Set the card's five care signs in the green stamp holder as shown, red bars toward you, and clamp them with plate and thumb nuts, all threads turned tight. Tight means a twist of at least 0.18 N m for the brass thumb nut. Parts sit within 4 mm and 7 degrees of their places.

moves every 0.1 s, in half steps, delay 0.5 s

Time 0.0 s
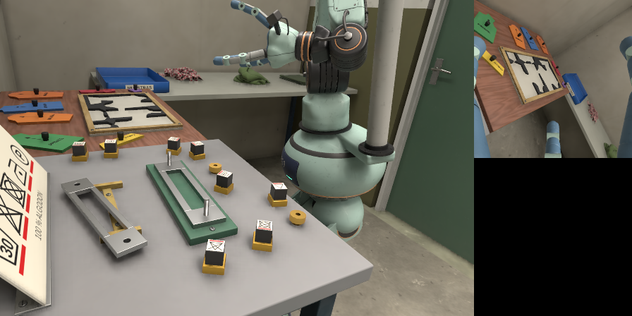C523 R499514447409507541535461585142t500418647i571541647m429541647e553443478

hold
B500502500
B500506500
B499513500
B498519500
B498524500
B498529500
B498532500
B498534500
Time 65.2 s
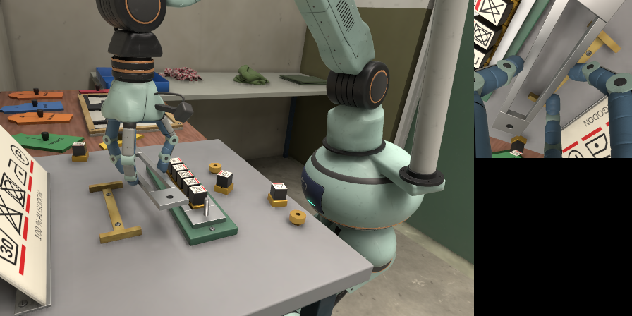C523 R465560374499600499416499445048t500457648i523514647m477513647e527464426

hold
hold
hold
hold
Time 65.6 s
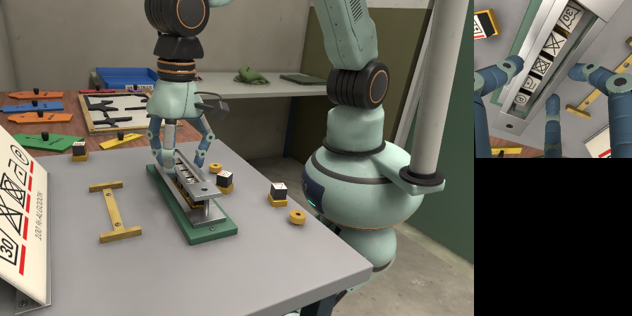C523 R477561383499600499411499454048t500457648i523514647m477513647e535456432

R500500500
R499502498501500497500
R499504498503500497500
R498504496
R499506498502500499500
R500508500
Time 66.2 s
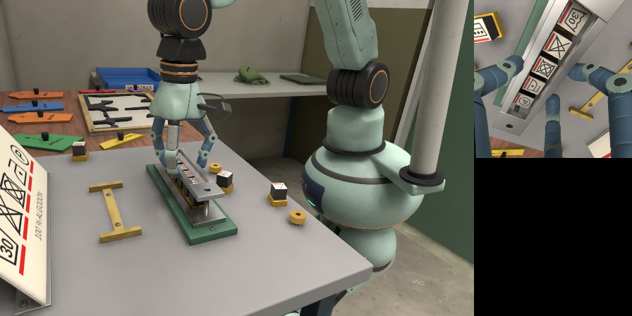C523 R478562383500600500411500454048t500457648i523514647m477513647e535456433

R500510500
R500510500
R500512500
R500512500
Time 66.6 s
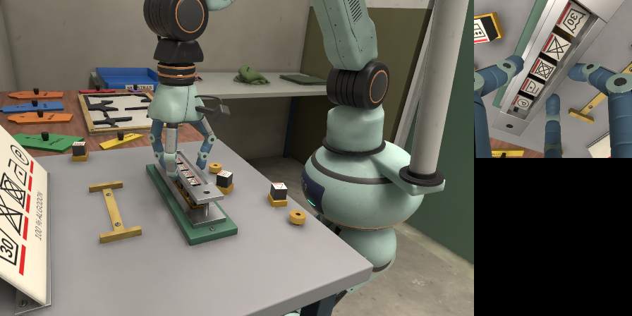C523 R478563383502600501411502454048t500457648i523514647m477513647e534457432

R500510500
R500510500
R500510500
R500510500
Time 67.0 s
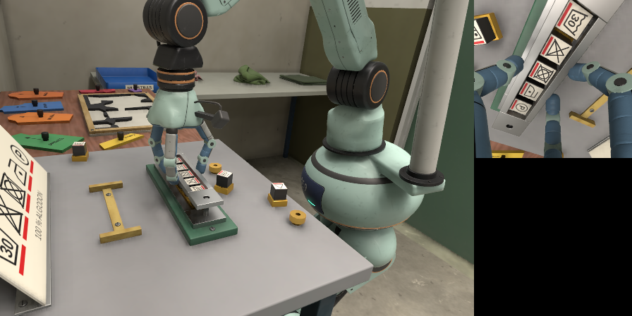C523 R478565383502600501411502454048t500457648i523514647m477513647e533458431

R500510500
R500510500
hold
R501502502
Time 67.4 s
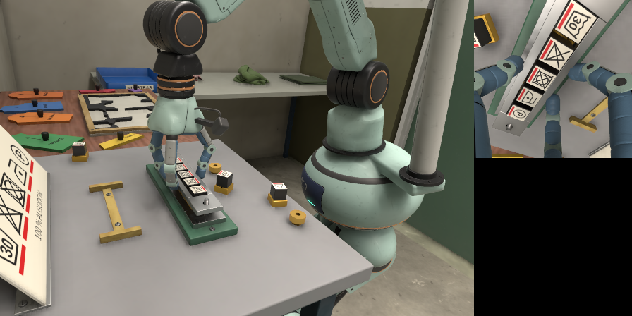C523 R478568383502600501411502454048t500457648i523514647m477513647e532459430

hold
R500500500
hold
hold
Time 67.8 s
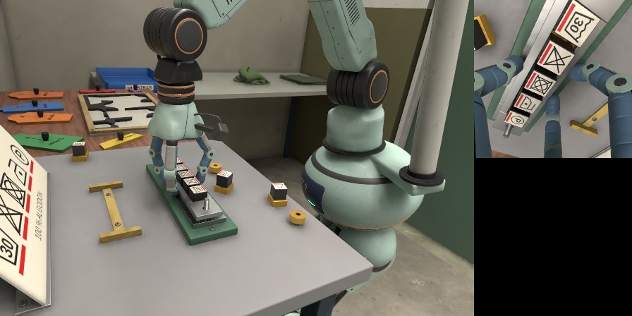C523 R478570383502600501411502454048t500457648i523514647m477513647e531460429

Rt500489500i506503500m494503500
Rt500484500i505503499m495503499
Rt500485500
Rt500487498i506504500m494504500
Rt500497499i507504501m493504501
Rt500503499i506503501
hold
